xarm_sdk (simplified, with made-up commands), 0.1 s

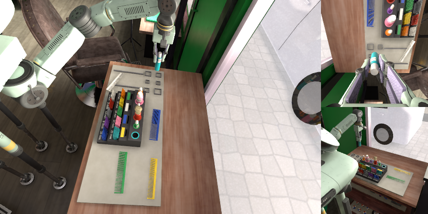R 738 214 263, 1 1 -100, -100 -1 -1, 23. Base. Camera 683 -438 798, 11 57 -81, 99 4 16
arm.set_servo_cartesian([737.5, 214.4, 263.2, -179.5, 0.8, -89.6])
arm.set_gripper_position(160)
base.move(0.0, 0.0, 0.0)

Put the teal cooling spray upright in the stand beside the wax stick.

arm.set_servo_cartesian([726.6, 161.8, 261.2, -179.8, 0.2, -89.6])
arm.set_gripper_position(117)
base.move(-0.1, 0.2, 0.0)
